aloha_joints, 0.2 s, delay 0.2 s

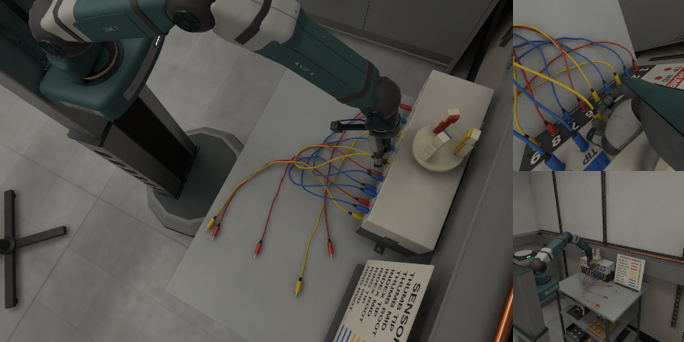R joints -4 63 67 33 -92, 728 15 132, 29 -58 -76, 8 81 -59, 1, tips 17 35 106, 19 57 107, 7 45 62. Torso joints 809. Base. Camera 642 -305 945, -22 25 -94, 94 33 -13
[-0.073, 1.107, 1.165, 0.584, -1.607, 0.01, 0.017, 0.035, 0.106, 0.019, 0.057, 0.107, 0.007, 0.045, 0.062, 0.809, 0.000, 0.000, 0.000]

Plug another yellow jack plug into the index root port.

[-0.067, 1.139, 1.092, 0.620, -1.605, 0.00, 0.019, 0.054, 0.095, 0.022, 0.040, 0.094, 0.007, 0.045, 0.063, 0.809, 0.000, 0.000, 0.000]
